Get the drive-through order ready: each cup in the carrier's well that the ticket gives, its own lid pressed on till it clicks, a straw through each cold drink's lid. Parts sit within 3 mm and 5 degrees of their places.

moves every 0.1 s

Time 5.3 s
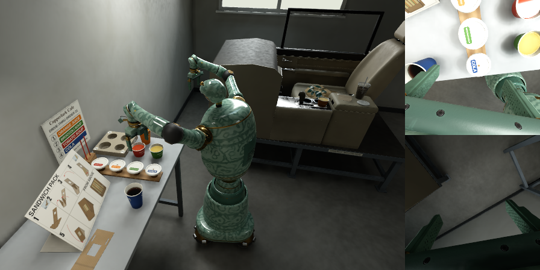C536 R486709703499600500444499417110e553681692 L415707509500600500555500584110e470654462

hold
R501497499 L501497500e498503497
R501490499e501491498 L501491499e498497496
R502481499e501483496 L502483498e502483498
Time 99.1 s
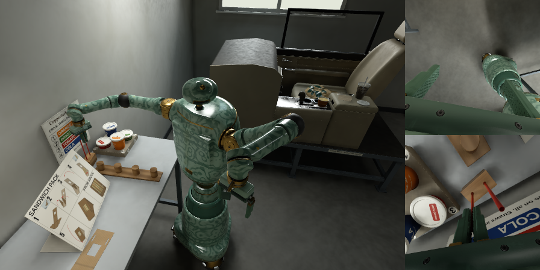C536 R321728545500600500447500415005e382677585 L530680386500600500427500568110e585624433

R500466501
R501459502500501500500
R505462507501504500500
R511469516501507500500
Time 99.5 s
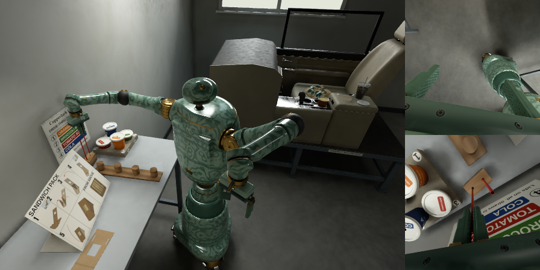C536 R322713546499600500445500416005e382672585 L530680386500600500427500568110e585624433

R520478529500513499500
R527483541500519499500
R528486548500522499500
R524486548500521499500
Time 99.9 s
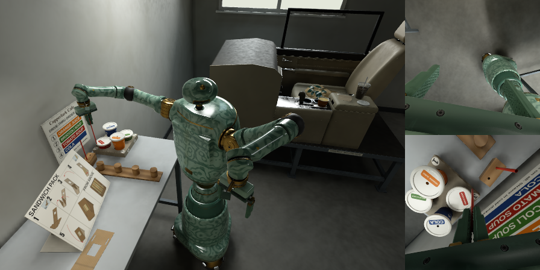C536 R331705562500600500427500432005e389672599 L530680386500600500427500568110e585624433

R516487537500516499500
R508490525501510500500
R503492519501507500500
R502491518500507499500
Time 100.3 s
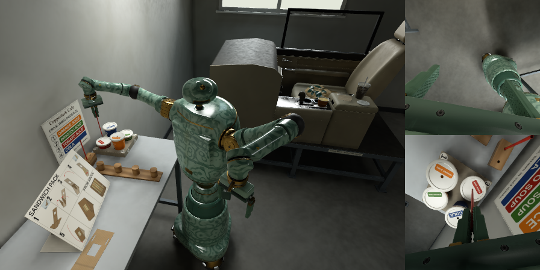C536 R336700574500600500416500446005e394674606 L530680386500600500427500568110e585624433

R503491519500507499500
R503492521501506500500
R502492523501507500500
R501492525501508500500
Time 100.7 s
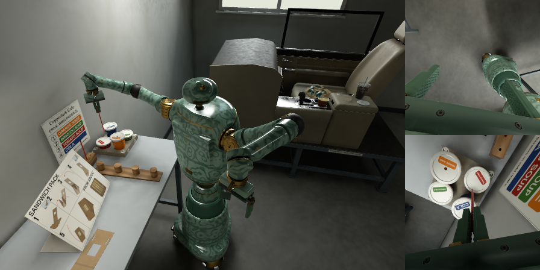C536 R337697583500600500411500455005e396673609 L530680386500600500427500568110e585624433

R501491526500508500500
R502494530500508500500
R503499536500509500500e515491513
R502502535500508500500e514490512
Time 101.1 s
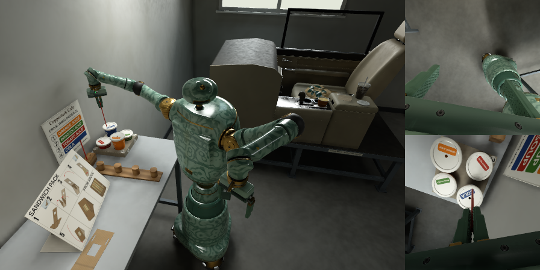C536 R337694593501600500407500464005e401670613 L530680386500600500427500568110e585624433

R501503527500506500500e510492508
R501502516
R501501506
hold
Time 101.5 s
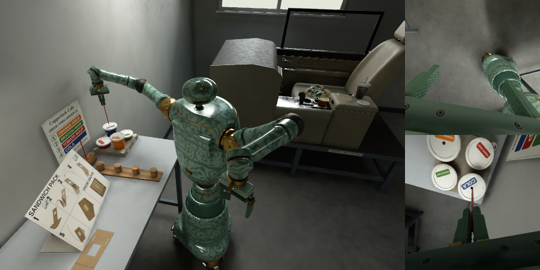C536 R338695603501600500404501471005e404667615 L530680386500600500427500568110e585624433

hold
hold
R501503500500501501500
R502506500
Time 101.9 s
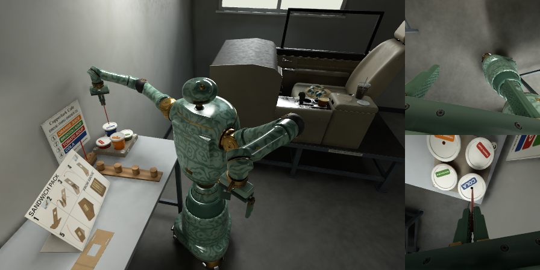C536 R338696603500600500404500472005e404668616 L530680386500600500427500568110e585624433

R503507500501500501500
R503507500e508498505
R502508500500500501500
R501508500
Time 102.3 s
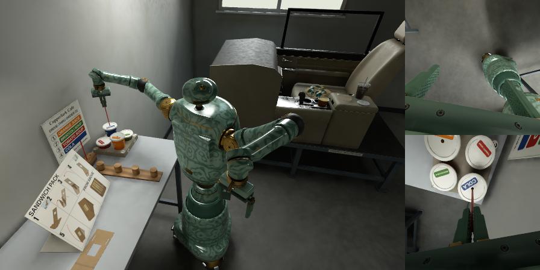C536 R339699603499600501404499472005e406668618 L530680386500600500427500568110e585624433

R501511500
R500515500
R500523500
R500531500
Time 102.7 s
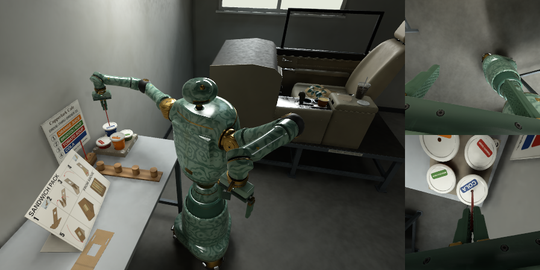C536 R339706603499600501404499472005e408669619 L530680386500600500427500568110e585624433

R500536500
R500537500
R500536500
R500533500
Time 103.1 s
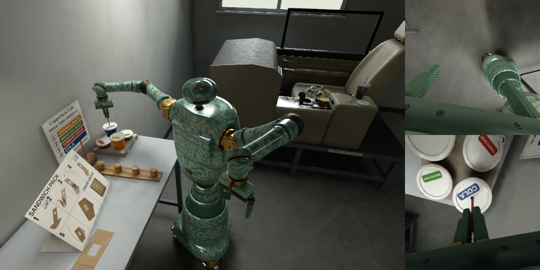C536 R339722603499600501404499472005e409673620 L530680386500600500427500568110e585624433

R500525501
R500517501
R500508500
hold
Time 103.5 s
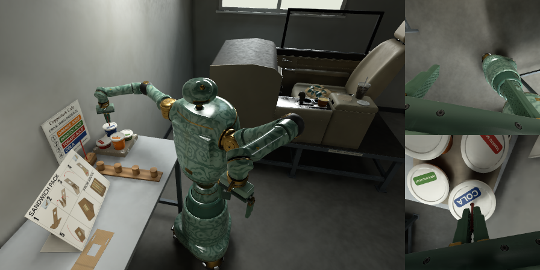C536 R338730603499600501404499472006e409674620 L530680386500600500427500568110e585624433

hold
hold
R500500501500500500521
hold
